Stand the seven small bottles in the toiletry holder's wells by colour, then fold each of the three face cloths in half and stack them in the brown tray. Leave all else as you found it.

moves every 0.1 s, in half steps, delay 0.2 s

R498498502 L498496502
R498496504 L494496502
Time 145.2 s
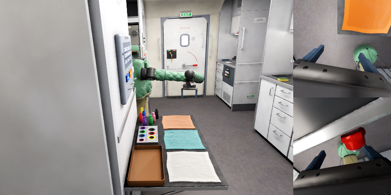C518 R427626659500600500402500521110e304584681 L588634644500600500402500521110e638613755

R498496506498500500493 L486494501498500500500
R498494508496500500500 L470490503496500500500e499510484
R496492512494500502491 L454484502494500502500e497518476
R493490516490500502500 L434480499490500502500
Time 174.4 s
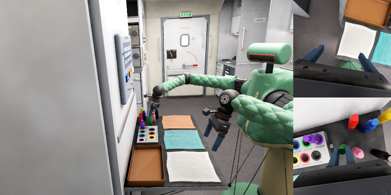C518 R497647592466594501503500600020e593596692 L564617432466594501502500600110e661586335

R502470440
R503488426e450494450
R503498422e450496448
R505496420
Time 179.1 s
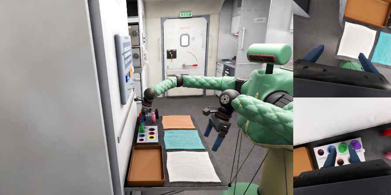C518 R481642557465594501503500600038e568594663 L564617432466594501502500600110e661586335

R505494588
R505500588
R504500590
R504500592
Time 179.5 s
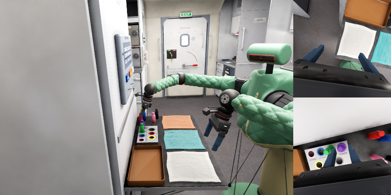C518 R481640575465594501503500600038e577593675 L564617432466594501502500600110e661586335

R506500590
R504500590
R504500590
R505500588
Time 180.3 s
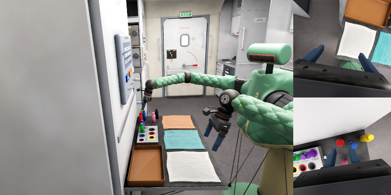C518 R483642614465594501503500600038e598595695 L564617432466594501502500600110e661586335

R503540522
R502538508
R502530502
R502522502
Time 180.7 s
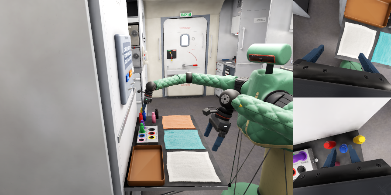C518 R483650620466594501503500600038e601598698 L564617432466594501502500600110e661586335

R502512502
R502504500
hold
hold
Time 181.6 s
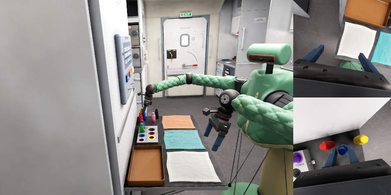C518 R483653620466594501503500600027e601599698 L564617432466594501502500600110e661586335

R502498500500500500494
hold
R502500500498500500494
hold
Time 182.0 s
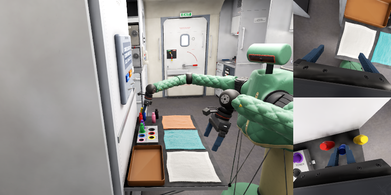C518 R483653620466594501503500600022e601599698 L564617432466594501502500600110e661586335

R502500502500500500494
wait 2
R502490502
R502478502
R502462500
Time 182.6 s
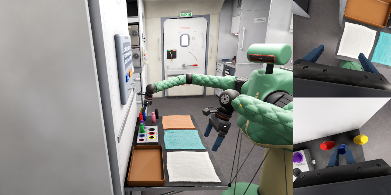C518 R483653620466594501503500600020e601599698 L564617432466594501502500600110e661586335

R504450498
R513448484
R521450469
R530464451e481486485
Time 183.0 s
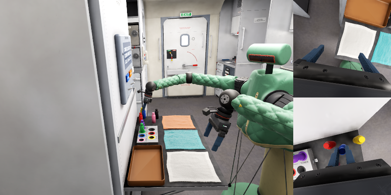C518 R483645619466594501504500600020e601596698 L564617432466594500502500600110e661586335

R534482439e477490481
R531492431e471498477
R527496429e463500471 Le490502502
R519494427
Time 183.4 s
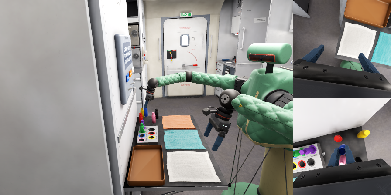C518 R489639607465594501504500600020e597594695 L564617432466594500502500600110e661585335

R515494425
R515494425
R515498425
R513498424
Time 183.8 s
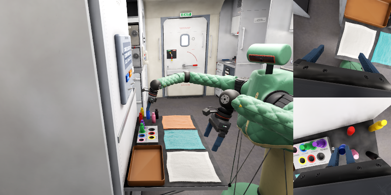C518 R493638588466594501504500600020e589593688 L564617432466594501502500600110e661586335

R513496422
R513496422
R513498426e458496450
R515498425
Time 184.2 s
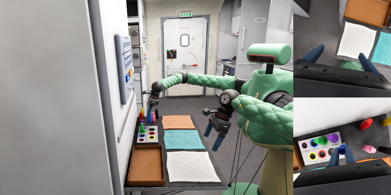C518 R495638573466594501504500600020e580593678 L564617432466594501502500600110e661586335

R513496424
R505496424
R493498428
R476500439
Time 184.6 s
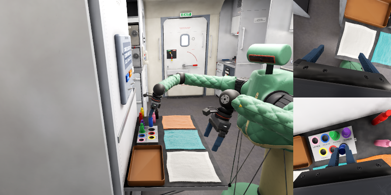C518 R497638554466594501503500600020e571591667 L564617432466594500502500600110e661586335

R462502452
R455502466
R455502478
R461500486
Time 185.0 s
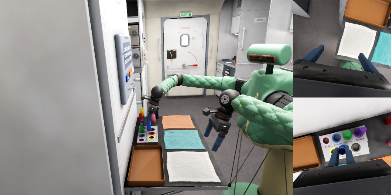C518 R491639543466594501504500600020e564592655 L564617432466594501502500600110e660586335

R464500489
R474506491
R484512495
R492512498
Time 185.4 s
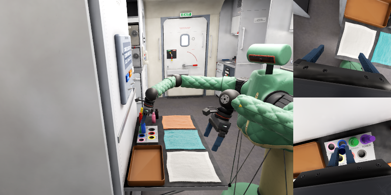C518 R481641539466594501504500600020e561593650 L564617432466594501502500600110e661586335

R498508500
hold
R504498502
hold
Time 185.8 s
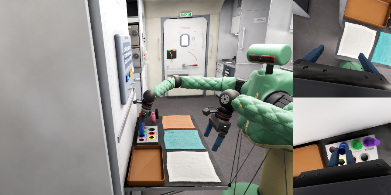C518 R480643539466594501504500600020e560594649 L564617432466594501502500600110e661586335

hold
R502502502
R502508502
R502514502
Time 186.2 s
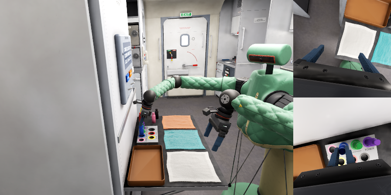C518 R480644539466594501504500600020e561594649 L564617432466594501502500600110e661586335

R502516502
R502516502
R502516500
R502516500
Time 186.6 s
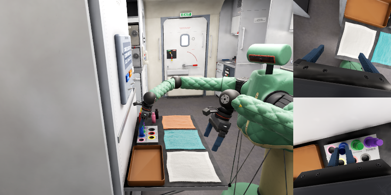C518 R480648539466594501503500600020e561596649 L564617432466594501502500600110e661586335

R504512502
R504506502
R502504502
hold
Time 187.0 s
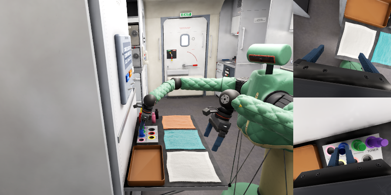C518 R480651539466594501503500600020e561598649 L564617432466594501502500600110e661586335

hold
R502500502500500500518
hold
hold
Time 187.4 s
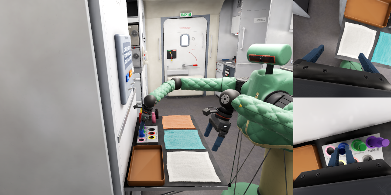C518 R480651539465594501503500600023e561598649 L564617432466594501502500600110e661586335

hold
hold
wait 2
R502486502
R502474502
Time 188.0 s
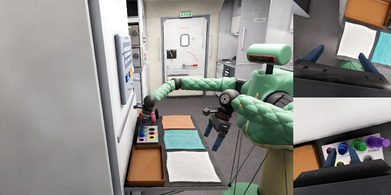C518 R480652539466594501503500600038e561598649 L564617432466594501502500600110e661586335

R504458504
R506450508
R511456530
R520466555
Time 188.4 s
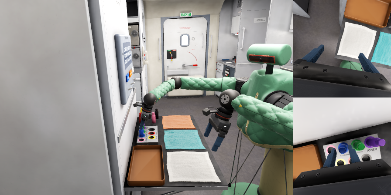C518 R480645539466594501504500600038e561595650 L564617432466594501502500600110e661586335

R525480575
R529492579
R529498581
R529500579
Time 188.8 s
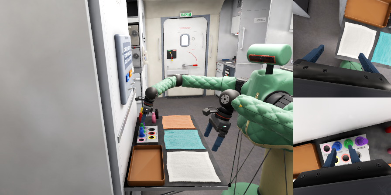C518 R484640551465594501503500600038e568593662 L564617432466594501502500600110e661586335

R531500583
R531500583e546502560
R529500581e548500558
R529500581
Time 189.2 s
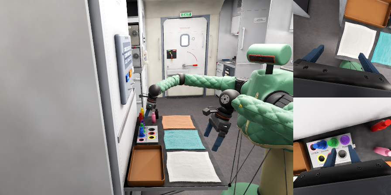C518 R491640569465594501503500600038e579594677 L564617432466594501502500600110e661586335

R529502581
R529498581
R529500579
R529500575
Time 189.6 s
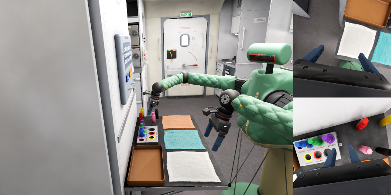C518 R497641587465594501503500600038e592594690 L564617432466594501502500600110e661586335

R525508569
R520520553
R513532533
R505538518
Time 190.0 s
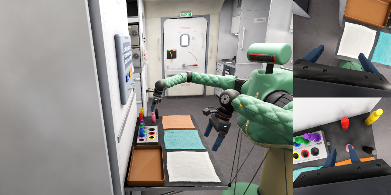C518 R503643603465594501503500600038e603596699 L565617432466594501502500600110e661586335

R502536508
R502528502
R504518500
R504510500
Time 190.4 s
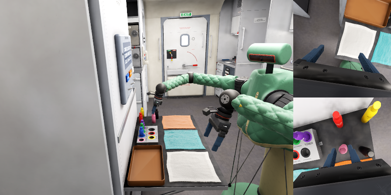C518 R503652605466594501503500600038e605599701 L564617432466594501502500600110e661586335

R502504502e492500494
Re492496494 Le490498502
hold
R502500500500500500494
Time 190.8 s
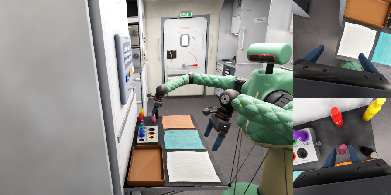C518 R503653605466594501504500600038e605598701 L564617432466594500502500600110e661586335

hold
R502498502500500500494
R502496502500500500494
R502496502500500500494
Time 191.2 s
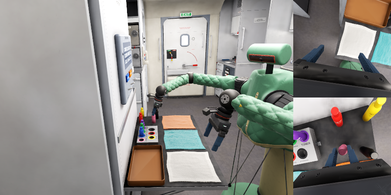C518 R503653605466594501503500600029e605599701 L564617432466594501502500600110e661586335

R502498500500500500494
R502498500500500500494
hold
hold
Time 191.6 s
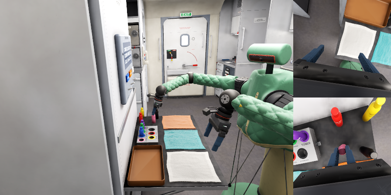C518 R503653605466594502503500600021e604598700 L564617432466594501502500600110e661586335

R502500502498500500494
hold
hold
hold
R502490502
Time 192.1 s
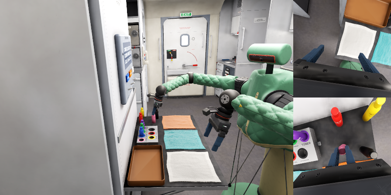C518 R503653605466594501504500600020e605599701 L564617432466594501502500600110e661586335

R502478502
R502464500
R502454496
R501450482
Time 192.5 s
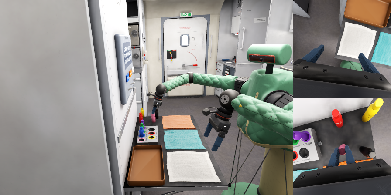C518 R503649605466594501503500600020e605597701 L564617432466594501502500600110e661586335

R499450464
R498466444
R497482430
R497494424e442492450
